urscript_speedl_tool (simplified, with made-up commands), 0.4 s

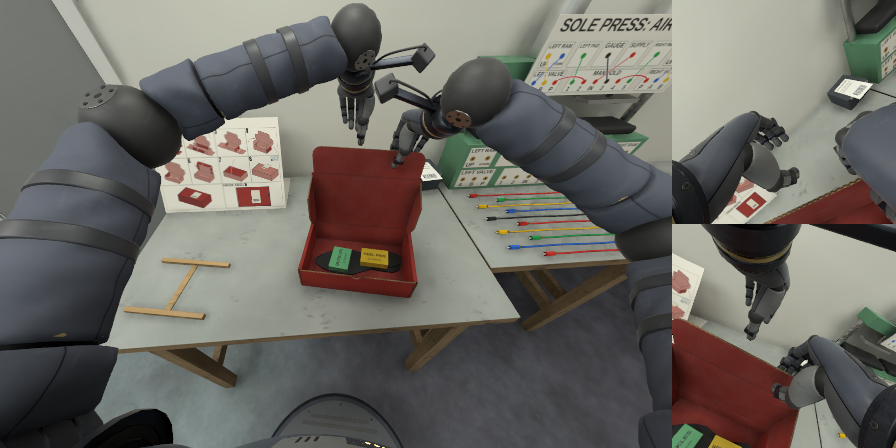R 130 250 445, -17 96 21, 12 -19 97, 17, tips 16 30 124, 21 61 126, 4 64 125, -12 62 122, -27 65 109. L 61 228 522, 3 99 10, -13 10 -99, 43, tips 15 -18 124, 21 -76 125, 4 -76 125, -12 -77 122, -27 -79 110. Base. Head 6 46. Camera 545, 0 72 70, 100 0 0

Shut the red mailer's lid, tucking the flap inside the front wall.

right: speedl(in_tool([0.002, 0.000, 0.001, 0.00, 0.00, 0.00]), a=5)
right: rq_move(251)
right: set_thumb([0.000, 0.015, 0.000])
right: set_index([0.000, -0.018, 0.001])
right: set_middle([0.000, -0.016, 0.000])
right: set_ring([0.000, -0.018, 0.000])
right: set_little([0.000, -0.013, 0.000])
left: speedl(in_tool([0.008, 0.000, 0.002, 0.00, -0.02, 0.00]), a=5)
left: rq_move(140)
left: set_thumb([0.000, 0.000, 0.000])
left: set_index([0.000, 0.000, 0.000])
left: set_middle([0.000, 0.000, 0.000])
left: set_ring([0.000, 0.000, 0.000])
left: set_little([0.000, 0.000, 0.000])
set_base([0.000, 0.000, 0.000])
set_head([0.00, 0.00])
